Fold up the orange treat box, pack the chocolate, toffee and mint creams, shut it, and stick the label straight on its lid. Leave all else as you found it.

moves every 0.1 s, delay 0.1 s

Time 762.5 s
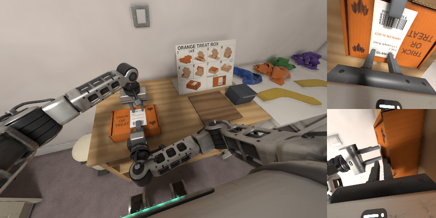C550 R472606319478521595505598480012e550586295 L468610340500600500402500478035e423556284 E485550

R502498489
R505499486e505510487
R513498489499500500500e516512484
R523496495498500500500e526509488
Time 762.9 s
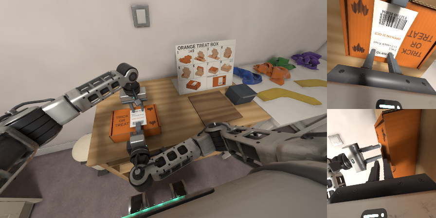C550 R474605314478521595505598479012e553589291 L468610340500600501402500478035e423556284 E485550

R531494502497500499500e536505490 L500499497
R537493509497500499500e542498494 L501494493
R541492518496500499500 L503494488
R542491526494500499500 L504500485
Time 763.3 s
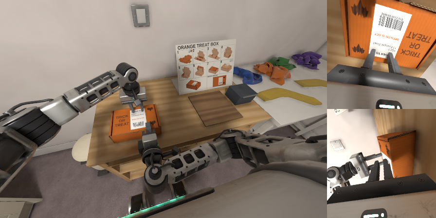C550 R488602316478526594506597475012e571588289 L468608338500600500402500478035e421556283 E485550

R542490532493501498500 L502506490
R542490533492501498500 L500508496
R542490534492500498500e546462508 L500506499
R539491531493500499500e542461505
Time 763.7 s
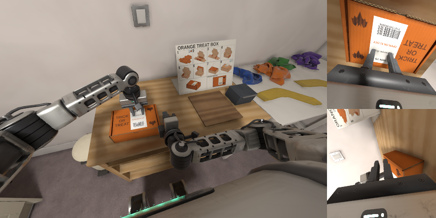C550 R507598330480537591508593464012e592574293 L469610335500600501402500478035e420558281 E485550

R524494519495500499500 L501498497
R508498506498500500500 L502493493
L503494487e493498498
L503500485
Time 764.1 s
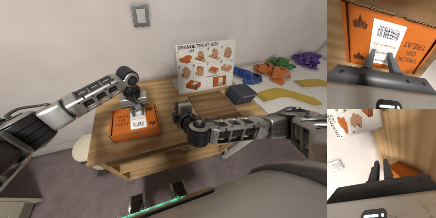C550 R515595336479542588509591459012e598568293 L470608332500600500402500478035e418558281 E485550

L502506490
L500508497
L499507500
L500503500
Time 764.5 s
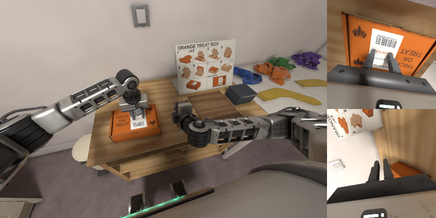C550 R515595336480542588509591459012e598568293 L470610329500600500402500478035e417559280 E485550

L500498497
L501493493
L503493488
L504499485
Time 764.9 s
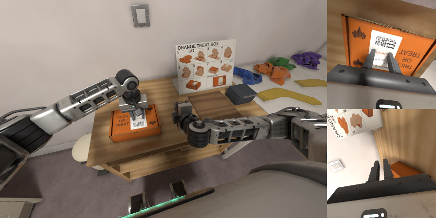C550 R515595336480542588509591459012e598568293 L470608327500600500402500478035e416559279 E485550

L502506490
L501509496
L500507500
L500503500
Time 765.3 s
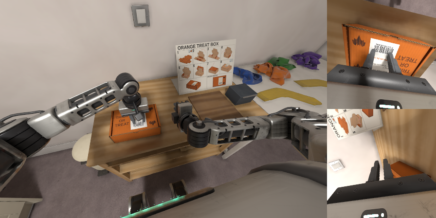C550 R515595336480542588509591459012e598568293 L471610323500600500402500478035e415561278 E485550

L501498497
L502492493
L503493488
L503499485
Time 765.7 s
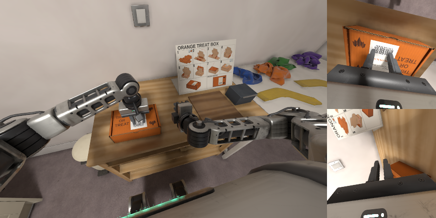C550 R515595336480542588509591459012e598568293 L472608321500600500402500478035e414561277 E485550

L502506490
L501509497
L500508500
L500504500
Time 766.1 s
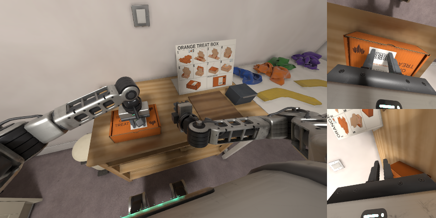C550 R515595336480542588509591459012e598568293 L473611318500600500402500478035e414562276 E485550

hold
L500504500
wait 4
R500501501
hold
hold
hold
L500491500
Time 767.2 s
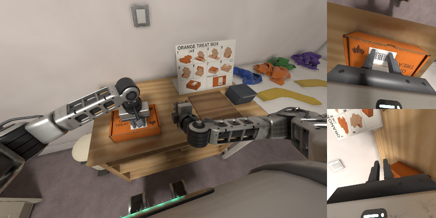C550 R515596337480542588509591459012e598568293 L473611318500600501402500478035e414562276 E485550

L499478500
L495470499501500499500
L488472496502500499500e485487498
L474478492505500498500e470489486
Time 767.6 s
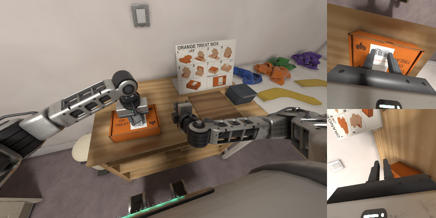C550 R515596337480542588509591459012e598568293 L472603317500600501402501478035e412559277 E485550

L461483488508500496500
L455485486509500495500
L454486486509500495500
L455486486508500496500
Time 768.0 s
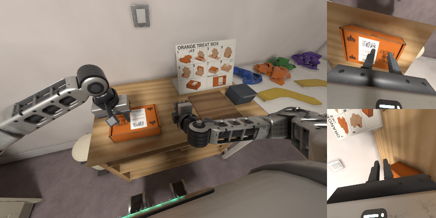C550 R515595337480542588509591459012e598568293 L457594313506599512403508478035e396556266 E485550

L455485486509500496500
L455485486509500496500
L458486487508500496500
L474492492505500497500
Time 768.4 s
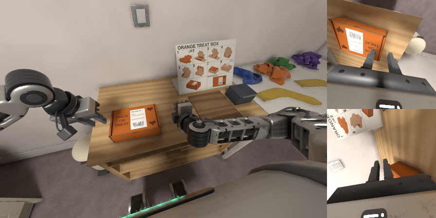C550 R515595337480542588509591459012e598568293 L437587307512596525404517480035e380550243 E485550

L491498498
hold
L500500500
hold
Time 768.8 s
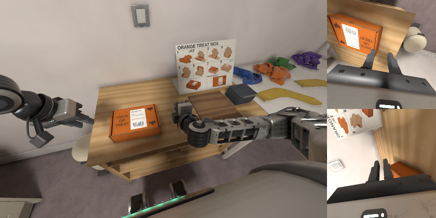C550 R515595337480542588509591459012e598568293 L430585305515594530404521481035e376547234 E485550

L500500500
hold
hold
hold
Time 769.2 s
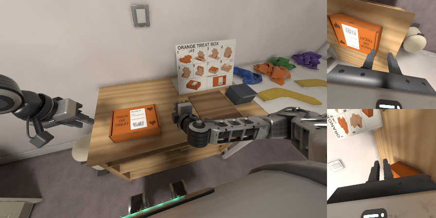C550 R515595337480542588509591459012e598568293 L430585305515594530404521481035e376547234 E485550

hold
hold
hold
hold
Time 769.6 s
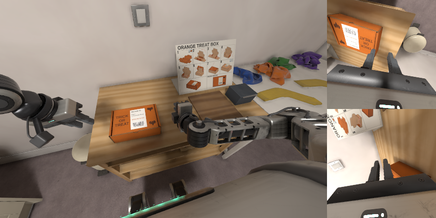C550 R515595337480542588509591459012e598568293 L430585305515594530404521481035e376547234 E485550

done
